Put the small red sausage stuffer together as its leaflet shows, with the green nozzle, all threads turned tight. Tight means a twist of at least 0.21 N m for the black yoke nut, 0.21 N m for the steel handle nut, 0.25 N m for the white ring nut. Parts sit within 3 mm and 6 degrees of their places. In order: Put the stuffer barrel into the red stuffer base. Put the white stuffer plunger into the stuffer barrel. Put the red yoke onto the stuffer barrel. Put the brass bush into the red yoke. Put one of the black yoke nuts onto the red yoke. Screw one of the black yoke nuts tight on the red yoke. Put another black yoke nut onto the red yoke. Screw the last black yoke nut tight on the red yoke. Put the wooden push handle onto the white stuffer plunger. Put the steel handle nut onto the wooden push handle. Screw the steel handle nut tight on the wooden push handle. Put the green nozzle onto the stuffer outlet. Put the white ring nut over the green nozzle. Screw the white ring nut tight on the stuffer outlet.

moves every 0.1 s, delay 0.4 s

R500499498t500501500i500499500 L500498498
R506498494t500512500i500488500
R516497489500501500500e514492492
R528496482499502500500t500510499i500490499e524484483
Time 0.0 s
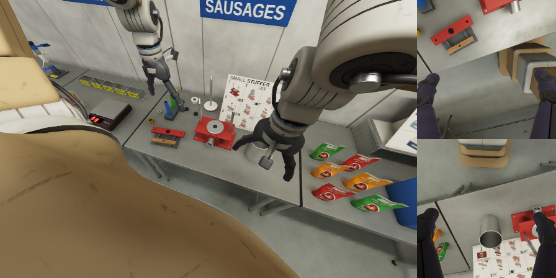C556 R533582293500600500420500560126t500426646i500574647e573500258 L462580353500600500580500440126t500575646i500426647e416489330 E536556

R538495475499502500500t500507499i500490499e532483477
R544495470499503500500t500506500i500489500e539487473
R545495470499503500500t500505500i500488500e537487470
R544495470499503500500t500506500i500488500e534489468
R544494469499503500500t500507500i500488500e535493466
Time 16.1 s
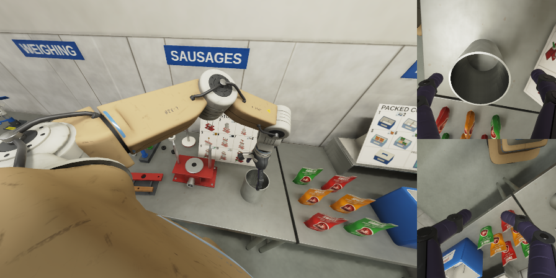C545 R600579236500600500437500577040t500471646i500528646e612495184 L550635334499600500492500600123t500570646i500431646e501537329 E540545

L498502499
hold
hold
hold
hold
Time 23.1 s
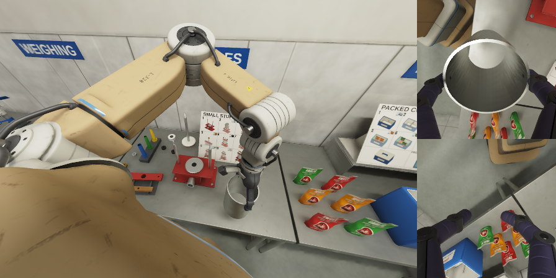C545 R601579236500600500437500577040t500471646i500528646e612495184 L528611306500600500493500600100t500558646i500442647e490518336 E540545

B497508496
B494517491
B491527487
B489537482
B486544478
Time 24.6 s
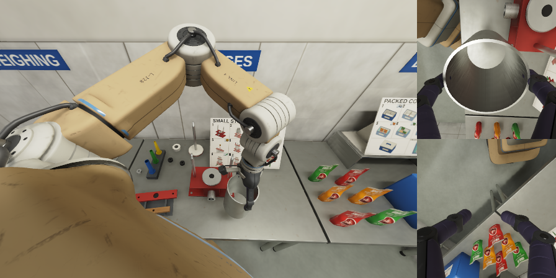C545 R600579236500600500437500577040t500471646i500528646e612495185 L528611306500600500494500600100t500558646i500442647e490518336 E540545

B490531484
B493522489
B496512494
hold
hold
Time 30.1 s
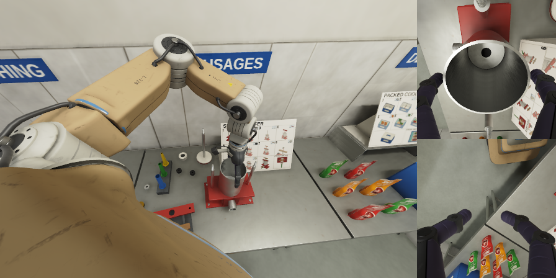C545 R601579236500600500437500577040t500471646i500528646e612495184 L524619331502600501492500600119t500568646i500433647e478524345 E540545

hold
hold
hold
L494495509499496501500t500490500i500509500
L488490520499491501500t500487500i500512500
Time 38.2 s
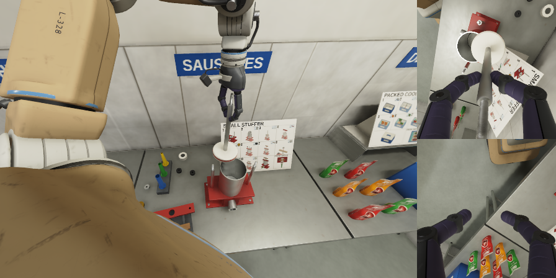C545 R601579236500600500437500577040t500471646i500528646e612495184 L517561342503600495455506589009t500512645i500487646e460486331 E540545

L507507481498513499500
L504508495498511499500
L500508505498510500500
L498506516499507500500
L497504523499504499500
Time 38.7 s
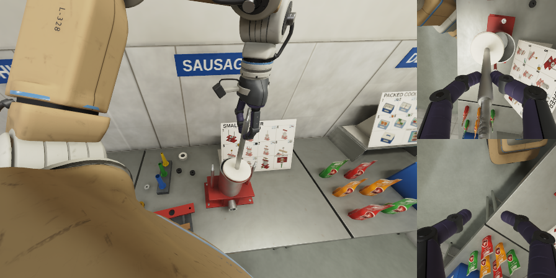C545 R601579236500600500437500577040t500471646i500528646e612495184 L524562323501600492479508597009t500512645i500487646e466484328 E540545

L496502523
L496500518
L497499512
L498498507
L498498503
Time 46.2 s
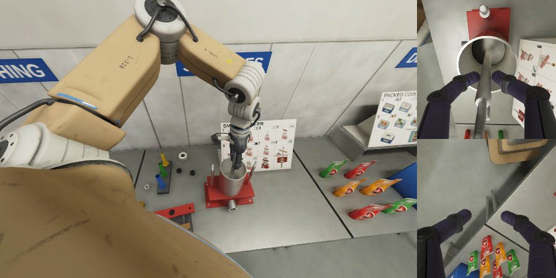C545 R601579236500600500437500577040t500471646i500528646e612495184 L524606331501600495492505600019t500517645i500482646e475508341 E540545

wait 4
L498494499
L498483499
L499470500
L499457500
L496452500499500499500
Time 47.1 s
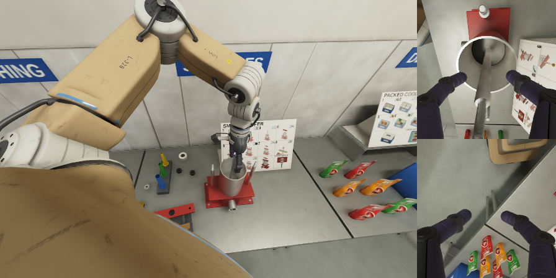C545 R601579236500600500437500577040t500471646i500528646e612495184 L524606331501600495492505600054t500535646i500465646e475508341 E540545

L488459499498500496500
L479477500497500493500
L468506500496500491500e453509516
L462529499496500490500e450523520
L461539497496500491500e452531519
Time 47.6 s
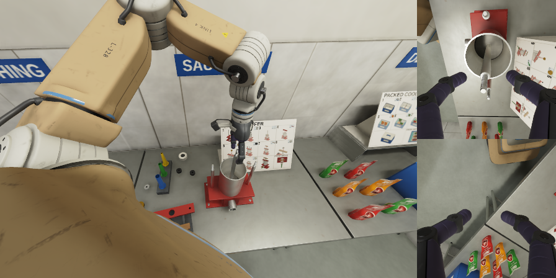C545 R601579236500600500437500577040t500471646i500528646e612495184 L523590331502600495492505600054t500535646i500465646e470499339 E540545

L462541495497499492500e454538517
L464541494497499493500e454545514
L464542492498499493500e455550508
L464541491499499494500e455547501
L465541490500498494500e456546494
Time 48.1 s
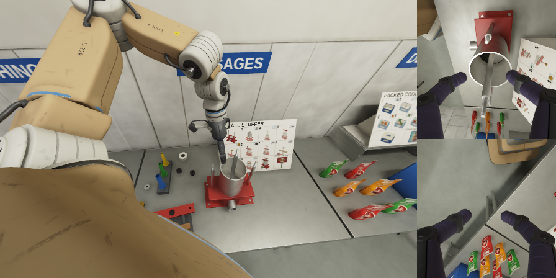C545 R601579236500600500437500577040t500471646i500528646e613495184 L509594331517598489493512599054t500535646i500465646e447504346 E540545

L465541488500498494500
L465539486501498495500
L464538484502497495500
L465537481502497495500e459524473
L463537478503496496500e461520470
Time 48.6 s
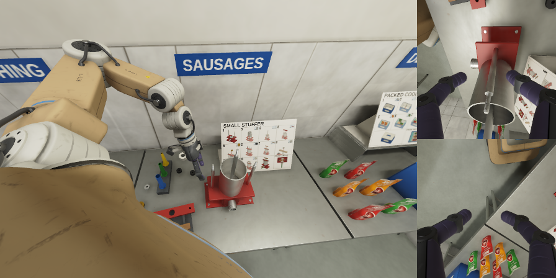C545 R601579236500600500437500577040t500471646i500528646e613495184 L492616327529595486492517598054t500535646i500465646e423528349 E540545

L463535477505496496500
L463534476506495497500
L466532476507495497500
L470530478508495498500e497517493
L476526482508495498500e501524496
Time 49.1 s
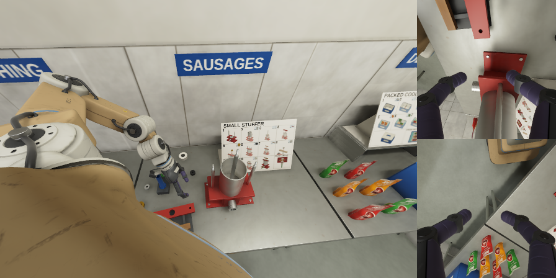C545 R601579236500600500437500577040t500471646i500528646e613495184 L474636320537592490489515598054t500535646i500465646e402542338 E540545

L483521487507495498500e503526496
L491515491505497498500e504522497
L497507495
L501502498501499499500
hold
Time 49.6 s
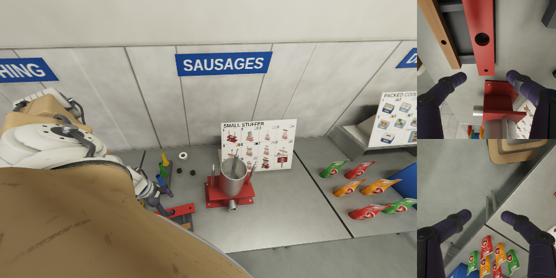C545 R601579236500600500437500577040t500471646i500528646e613495185 L458653310540592504482504598054t500535646i500465646e397549331 E540545

L501499498
hold
L501502498
L502509498
L502519498
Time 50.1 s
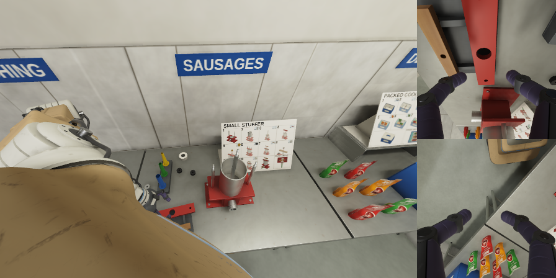C545 R601579236500600500437500577040t500471646i500528646e613495185 L455657308541591509478500598054t500535646i500465646e397555331 E540545

L502529498
L501531498
L501524498
L500514499
L500506499
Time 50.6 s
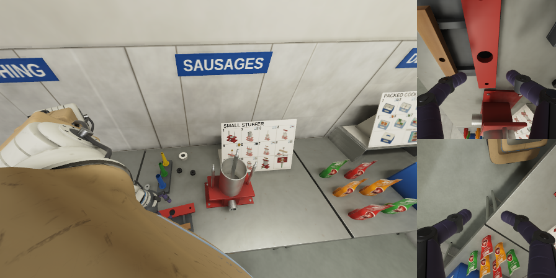C545 R601579236500600500437500577040t500471646i500528646e613495185 L456661308541591509478500598054t500535646i500465646e400559331 E540545

hold
hold
hold
hold
hold
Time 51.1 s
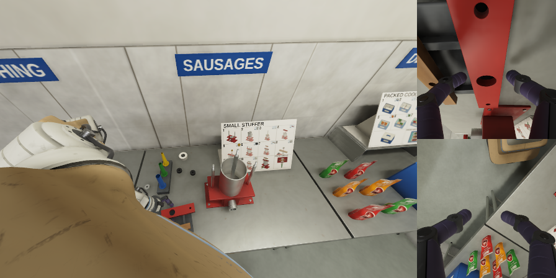C545 R601579236500600500437500577040t500471646i500528646e613495185 L456672307541591509478500598054t500535646i500465646e404567330 E540545

hold
L501499499
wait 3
L499498499t500491500i500509500
Lt500496500i500506500
Lt500499500i500502500
Lt500496500i500505500
Lt500496500
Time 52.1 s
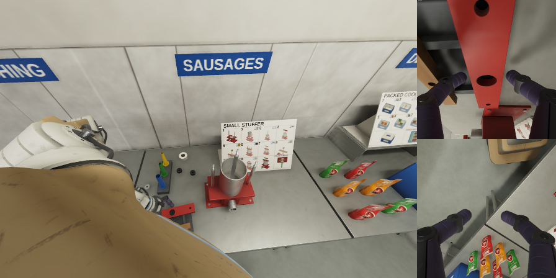C545 R601579236500600500437500577040t500471646i500528646e613495185 L457672307541591509478500598054t500535646i500465646e404567331 E540545

Lt500496500
Lt500496499i500506498
Lt500487496i500520494
Lt500478492i500531487
Lt500477491i500534485
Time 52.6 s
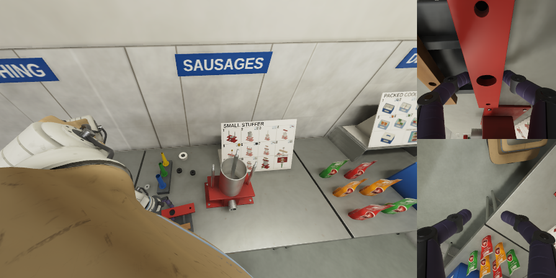C545 R601579236500600500437500577040t500471646i500528646e613495185 L456672307541591509478500598040t500528646i500472647e404567331 E540545

Lt500476491i500534485
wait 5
L500485499
L500472500500501500500
L503458506499506500500
L507450513498512499500
L511445519498515499500
L513447521498516499500
L513447522498515498500
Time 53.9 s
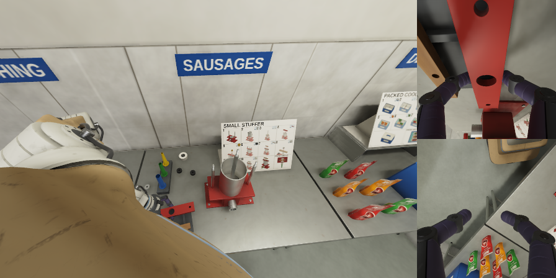C545 R601579236500600500437500577040t500471646i500528646e613495184 L456667307541591509479500598036t500526645i500474646e402563331 E540545

L513447522498514498500
L514448521499512499500
L515448520499511499500
L516447519499510499500
L517446517499509499500
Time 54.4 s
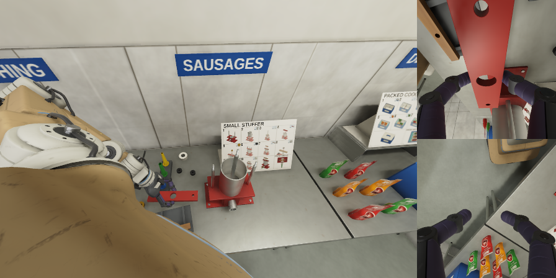C545 R601579236500600500437500577040t500471646i500528646e613495185 L462642316543590496502503600036t500526645i500474646e392539328 E540545

L519446515499508500500
L522447513500506500500
L527449512500504500500
L532451510500503500500
L538454507501500501500e542505538
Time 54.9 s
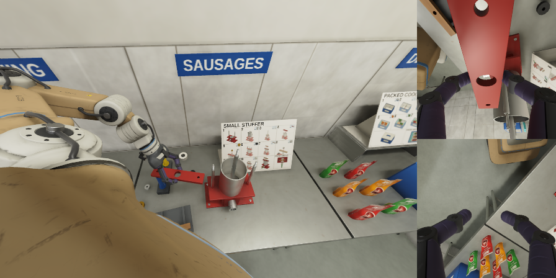C545 R601579236500600500437500577040t500471646i500528646e613495184 L470616326543589487522504598036t500526645i500474646e390532325 E540545

L542458503501497501500e550497537
L547462499502494501500e555486535
L551469495502491501500e558476529
L554479493502488501500e561471522
L553488492502485501500e560470515
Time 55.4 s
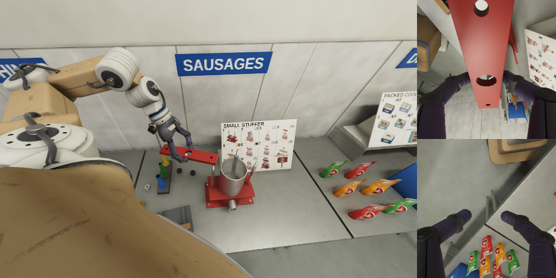C545 R601579236500600500437500577040t500471646i500528646e613495184 L483591332542589484528504596036t500526645i500474646e402535337 E540545

L551495493501484500500e557472508
L544500496501485499500e548476502
L534502499501488499500e536481499
L522502500501492499500e524487498
L511500500500495499500e512493498
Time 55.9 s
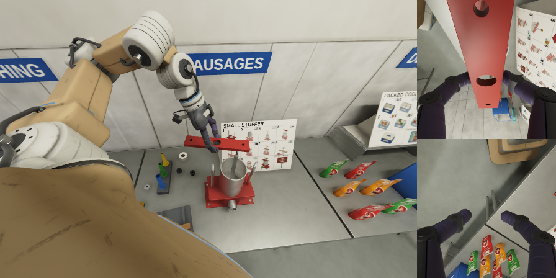C545 R601579236500600500437500577040t500471646i500528646e613495184 L509579331541591495511501599036t500526645i500474646e431524350 E540545

hold
hold
hold
L499508500500501499500e499504501
L500519500e501508502
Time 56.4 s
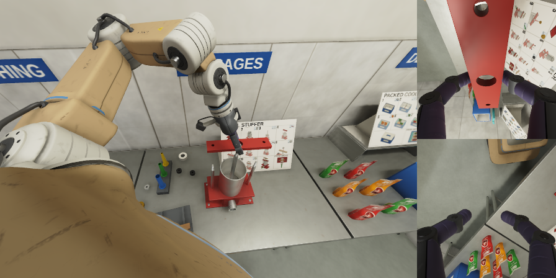C545 R601579236500600500437500577040t500471646i500528646e612495184 L524580330541591504492500600036t500526645i500474646e447515350 E540545

L500530499
L499535499
L498536499
L498532499
L498524499
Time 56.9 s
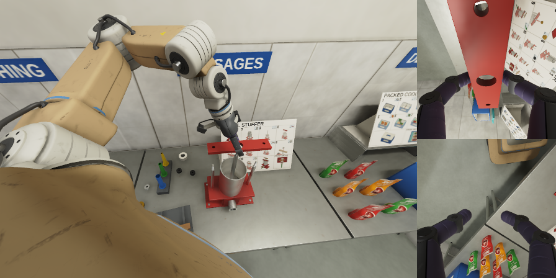C545 R601579236500600500437500577040t500471646i500528646e613495184 L525584331542591503492500600036t500526645i500474646e447516350 E540545

L499516499
L499507499
hold
hold
hold
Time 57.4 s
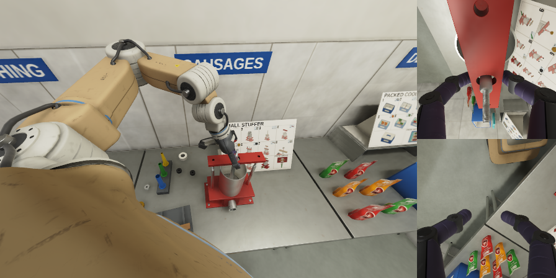C545 R601579236500600500437500577040t500471646i500528646e613495184 L525601331542591503492500600036t500526645i500474646e449527352 E540545

L499498499
L499499499
L499502498
L499503498500500501500
L499504499
L499503499
L499504499
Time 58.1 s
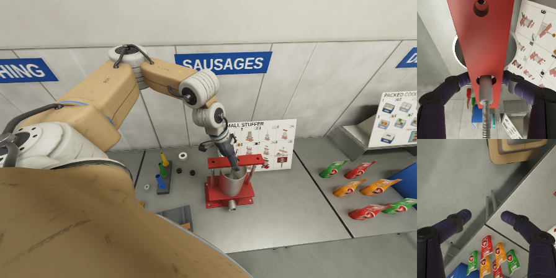C545 R601579236500600500437500577040t500471646i500528646e613495184 L525604331542591503492500600036t500526645i500474646e449529353 E540545

L499504499
L499504499
L499503499
L499503499
L499503499
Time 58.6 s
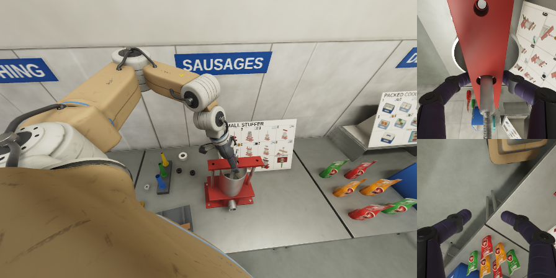C545 R601579236500600500437500577040t500471646i500528646e613495184 L525607330541591503492500600036t500526645i500474646e450530353 E540545

L499503499
L499504499
L499504499
L499504499
L499504499
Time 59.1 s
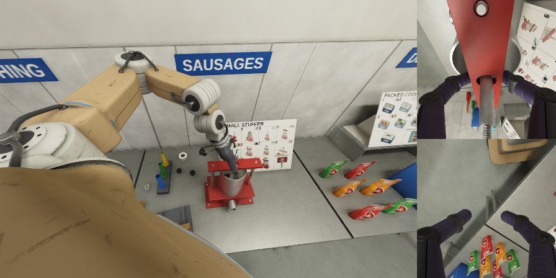C545 R601579236500600500437500577040t500471646i500528646e613495184 L525610331541591503492500600036t500526645i500474646e450532353 E540545

L499503499
L499503499
L499502499
L499501499
hold
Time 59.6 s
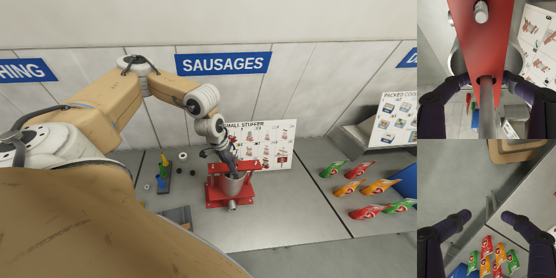C545 R601579236500600500437500577040t500471646i500528646e613495184 L525613331541591503492500600036t500526645i500474646e450534353 E540545

hold
L499498499
hold
hold
hold
L499498499
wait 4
Le499509500
Le498517500
Le498522499
L499499499t500481494i500528490e499519499
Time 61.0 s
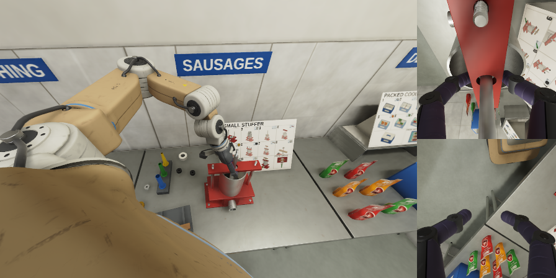C545 R601579236500600500437500577040t500471646i500528646e613495184 L525614331541591503492500600036t500526645i500474646e450535353 E540545

L499500499t500493498i500511497e500512499
Lt500501500i500499500e501507499
L499500499t500503500i500497500
Lt500504500i500496500
Lt500507500i500493500
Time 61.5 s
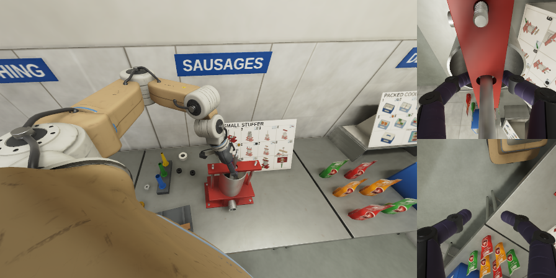C545 R601579236500600500437500577040t500471646i500528646e613495184 L525614331541591503492500600036t500526645i500474646e449543353 E540545

hold
hold
Lt500501501
hold
hold
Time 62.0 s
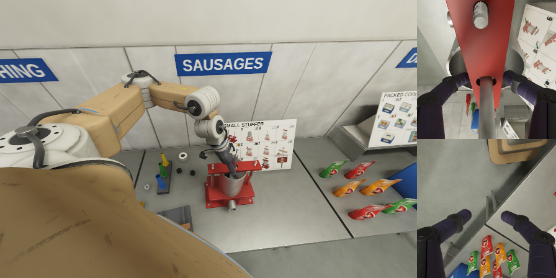C545 R601579236500600500437500577040t500471646i500528646e613495184 L525614331541591503492500600046t500532645i500469646e449544353 E540545

hold
L498497499
L494489499
L489478498500499500500e491482503
L480468500498497499500e480473501
Re500499502 L471465502495494498500e464474498
L462474507491490498500
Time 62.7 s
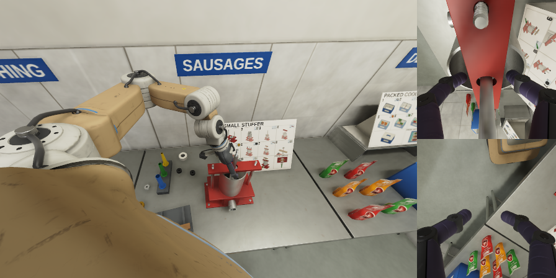C545 R601579236500600500437500577040t500471646i500528646e613495184 L524614331541591503492500600054t500535646i500465646e449544353 E540545

L455488512488487497500
L449500515488485497500
L445508514489485497500
L446516511491485498500
L448521508493485499500
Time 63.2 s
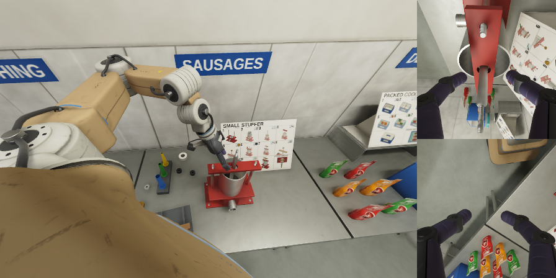C545 R601579236500600500437500577040t500471646i500528646e612495184 L513601332543590501484506599054t500535646i500465646e435535352 E540545

L451526505494484500500
L452528501496484500500
L453529498497484501500
L453529494498483502500
L453530491499482502500
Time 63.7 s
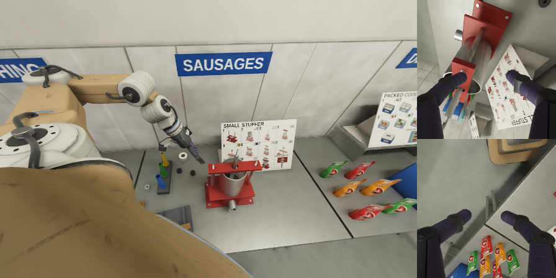C545 R601579236500600500437500577040t500471646i500528646e613495184 L488606339548588498460524588054t500535646i500465646e401537337 E540545

L454530488500482503500
L455529485501481504500e486495473
L456528483501481505500
L458526480502481505500
L460524480502481506500
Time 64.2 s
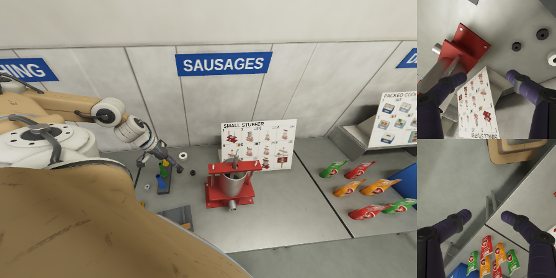C545 R601579236500600500437500577040t500471646i500528646e613495184 L464622339546589507436528571054t500535646i500465646e385533319 E540545

L463525479502481506500
L466524480503482506500e502507507
L471521483503484505500e516508536
L475517485502486505500e526517552
L480516486502488504500
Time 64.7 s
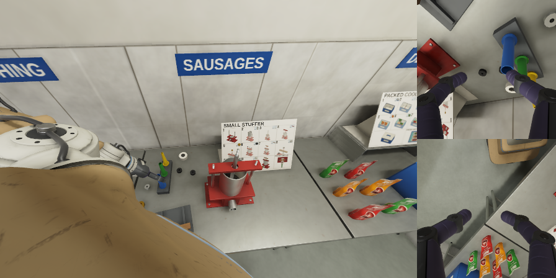C545 R601578236500600500437500577040t500471646i500528646e613495185 L441636331533592522414520546054t500535646i500465646e380530308 E540545

L481518485503486505500
L479522484505484505500
L481523483505483505500e526565510
L486522485505484505500e518558496
L492517489504487504500e511542489
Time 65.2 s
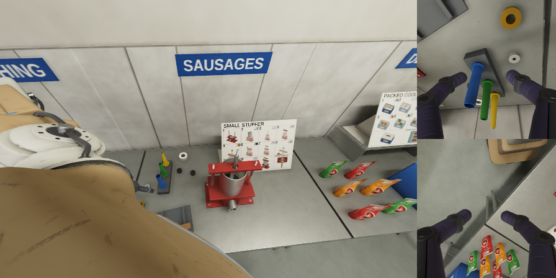C545 R601579236500600500437500577040t500471646i500528646e613495185 L426648323518593532403511522054t500535646i500465646e388537323 E540545

L496513492504491503500e508532490
L499508496503494502500e505519494
Le502509497
hold
hold
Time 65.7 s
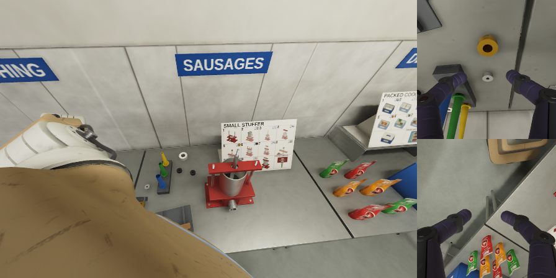C545 R601579236500600500437500577040t500471646i500528646e613495185 L417658317500592540400502497054t500535646i500465646e398563327 E540545

hold
hold
L501517497t500499500i500501501e502507499
L501532497t500493499i500509499e504513494
L500531498t500498500i500502500e501511493
L499519498t500492498i500511498e499505495
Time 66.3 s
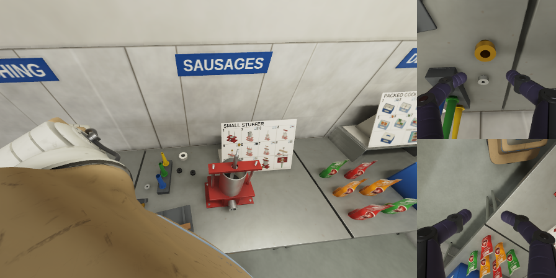C545 R601579236500600500437500577040t500471646i500528646e613495185 L416661317497590542400500492054t500535646i500465646e399568325 E540545

L500509498t500502500i500498500e498501498
Li500497501
L500499499
hold
Lt500494500i500506500
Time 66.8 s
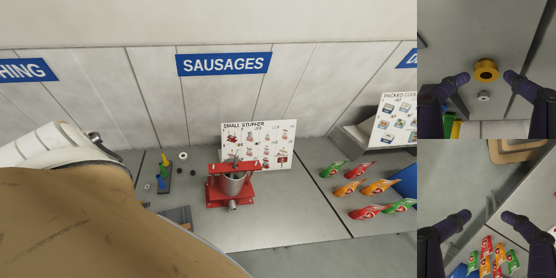C545 R601579236500600500437500577040t500471646i500528646e613495185 L416672316497590543400500492043t500530646i500471646e400573322 E540545

Lt500499500i500502500
L499498499t500495499i500508498
Lt500496500i500505500
hold
Lt500496501i500498501
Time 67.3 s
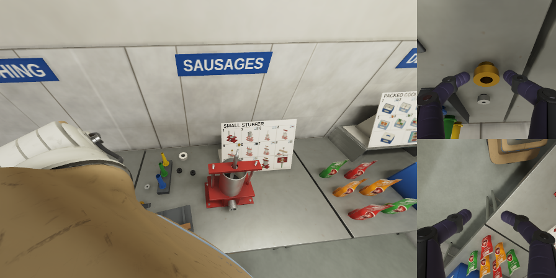C545 R601579236500600500437500577040t500471646i500528646e613495185 L417673316497590543400500492043t500530646i500471647e400573322 E540545

Lt500496500
Lt500498499i500505498
Lt500495498i500513497
Lt500491497i500518495
Lt500490497
Lt500489497
